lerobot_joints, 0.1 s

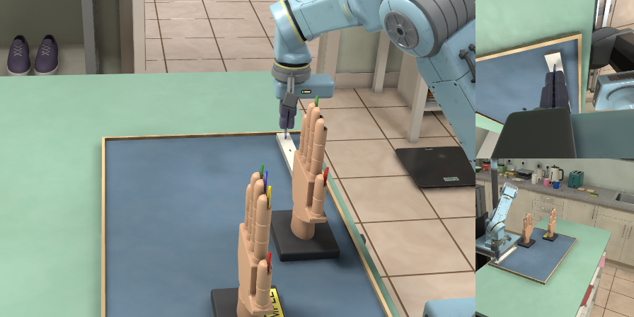R joints 20 32 -46 97 5 74 -4, 376 -392 57, 0 1 -100, -100 0 0, 1. Torso joints 406. Camera 676 782 688, -15 -85 -51, -99 15 5
{"j1.pos": 20.0, "j2.pos": 31.8, "j3.pos": -45.9, "j4.pos": 96.5, "j5.pos": 4.9, "j6.pos": 74.0, "j7.pos": -4.2, "grip.pos": 2, "t1.pos": 405.9}

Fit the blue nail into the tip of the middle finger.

{"j1.pos": 19.0, "j2.pos": 30.0, "j3.pos": -46.5, "j4.pos": 94.9, "j5.pos": 2.0, "j6.pos": 77.5, "j7.pos": -3.7, "grip.pos": 0, "t1.pos": 405.9}
